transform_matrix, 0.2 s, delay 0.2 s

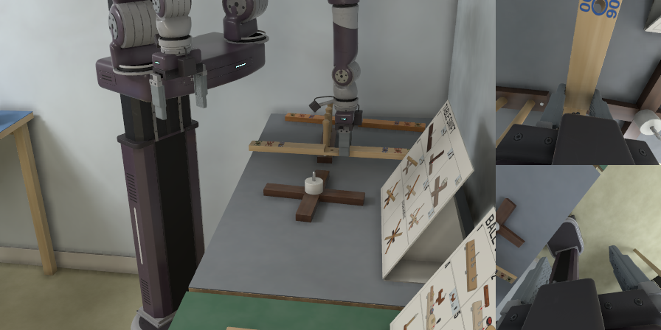R 291 -251 336, 0 0 -100, -10 -99 0, 94. L 348 286 77, 2 1 -100, 48 -88 0, 40. Base. Camera 1244 -1006 739, -65 64 -41, 72 70 -4
right matrix: 0.995 -0.104 0.002 0.291 -0.104 -0.995 -0.002 -0.251 0.002 0.002 -1.000 0.336; gripper: 0.094
left matrix: 0.877 0.480 0.018 0.348 0.480 -0.877 0.008 0.286 0.020 0.002 -1.000 0.077; gripper: 0.040
base: 0.000 0.000 0.000

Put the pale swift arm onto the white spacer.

right matrix: 0.995 -0.104 0.004 0.290 -0.104 -0.995 0.000 -0.252 0.003 -0.001 -1.000 0.337
left matrix: 0.982 0.188 0.006 0.319 0.188 -0.982 0.003 0.202 0.006 -0.002 -1.000 0.128; gripper: 0.030
